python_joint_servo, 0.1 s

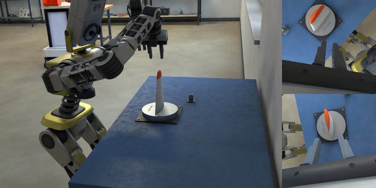R joints 106 7 -62 77 -69 101 -22, 388 71 312, -9 37 -92, 97 23 0, 38. L joints 151 59 -97 124 -44 91 21, 274 165 318, 22 -26 -94, -76 -64 0, 14. Torso joints 305. Base. Camera 958 -1252 681, -42 84 -36, 90 43 -5
right.servo_j([1.855, 0.117, -1.090, 1.339, -1.207, 1.766, -0.390])
right.gripper.move(0.038)
left.servo_j([2.641, 1.038, -1.693, 2.159, -0.775, 1.582, 0.360])
left.gripper.move(0.014)
torso.move(0.305)
base.move(0.000, 0.000, 0.000)

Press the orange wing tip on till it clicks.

finish()
